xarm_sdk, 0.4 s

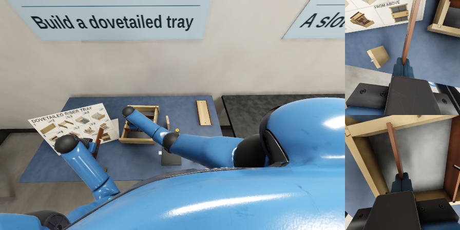R 526 105 76, -1 0 -100, 94 -33 -1, 5. L 416 350 184, 20 7 -98, -31 -94 -14, 5. Base. Camera 96 -21 855, 51 -17 -84, -31 -95 0
right.set_servo_cartesian([526.3, 105.4, 76.0, -179.6, 0.0, 70.4])
right.set_gripper_position(47)
left.set_servo_cartesian([416.0, 350.2, 184.1, -172.1, -9.8, -19.8])
left.set_gripper_position(45)
base.move(0.0, 0.0, 0.0)

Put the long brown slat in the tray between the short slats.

right.set_servo_cartesian([526.4, 105.5, 52.7, -179.7, 0.0, 70.4])
right.set_gripper_position(1)
left.set_servo_cartesian([415.9, 350.2, 184.5, -172.1, -9.7, -19.8])
left.set_gripper_position(2)
